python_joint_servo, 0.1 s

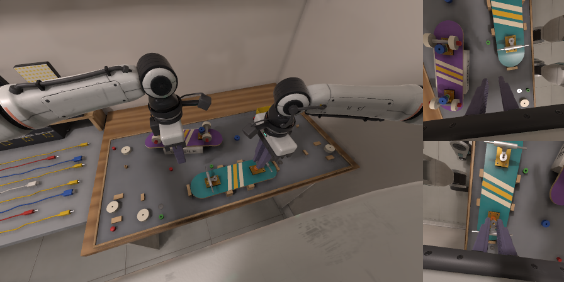R joints 78 64 -87 128 -99 87 154, 350 -248 899, 0 1 -100, 100 0 0, 16. L joints 88 14 -89 95 88 -91 -8, 419 0 946, 0 0 -100, -100 0 0, 26. Torso joints 386. Base. Camera 142 -21 1348, 59 -17 -79, -28 -96 0
right.servo_j([1.354, 1.111, -1.521, 2.229, -1.734, 1.510, 2.689])
right.gripper.move(0.016)
left.servo_j([1.534, 0.236, -1.545, 1.664, 1.535, -1.591, -0.145])
left.gripper.move(0.026)
torso.move(0.386)
base.move(0.000, 0.000, 0.000)

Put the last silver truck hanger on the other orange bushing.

right.servo_j([1.349, 1.115, -1.523, 2.229, -1.739, 1.506, 2.699])
right.gripper.move(0.009)
